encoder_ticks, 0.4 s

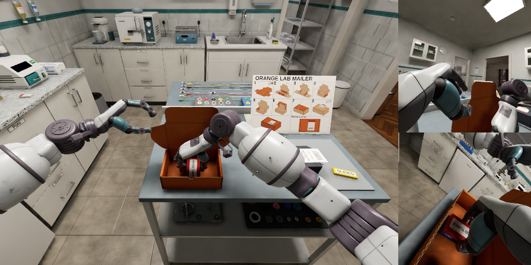R joints 69 26 -50 97 71 -75 -41, 693 28 890, 11 0 -99, 0 100 0, 51, tips 22 19 154, 29 91 155, 5 91 154. L joints 56 58 -38 103 141 -23 -38, 741 182 1086, 18 -86 -47, -75 19 -63, 40, tips 21 -28 153, 30 -88 154, 6 -88 155. Torso joints 482. Base. Head 0 38. Camera 200 0 1458, 79 0 -62, 0 -100 0
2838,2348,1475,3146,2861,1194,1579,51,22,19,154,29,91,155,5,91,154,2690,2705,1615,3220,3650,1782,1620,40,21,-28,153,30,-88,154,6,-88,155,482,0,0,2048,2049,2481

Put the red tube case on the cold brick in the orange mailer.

2837,2349,1475,3146,2861,1195,1578,58,22,15,153,29,95,155,5,95,154,2691,2705,1615,3221,3650,1782,1621,40,21,-28,153,30,-88,154,6,-88,155,482,0,0,2048,2049,2481
